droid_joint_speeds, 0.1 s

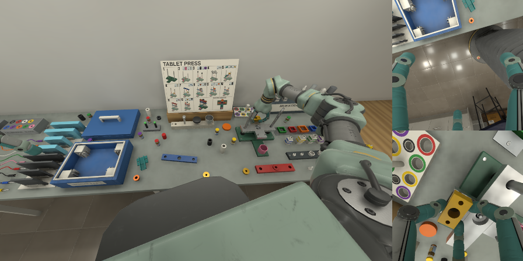R joints 67 60 -79 61 -122 89 -12, 515 -551 95, 3 -1 -100, -97 25 -4, 37, tips 0 -28 147, 21 15 145, -21 15 145. L joints 132 67 -96 122 -111 138 -83, 329 329 451, 0 0 -100, 0 -100 0, 142, tips 0 82 147, 71 -41 147, -71 -41 147. Torso joints 472. Base. Camera 98 -24 682, 59 -20 -78, -31 -95 0

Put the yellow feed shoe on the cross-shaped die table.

[-0.01, -0.01, 0.00, -0.01, 0.00, -0.01, 0.00, 0.85, 0.000, 0.000, 0.000, 0.000, 0.000, 0.000, 0.000, 0.000, 0.000, 0.00, 0.00, 0.00, 0.00, 0.00, 0.00, 0.00, 0.00, 0.000, 0.000, 0.000, 0.000, 0.000, 0.000, 0.000, 0.000, 0.000, 0.000, 0.000, 0.000, 0.00]
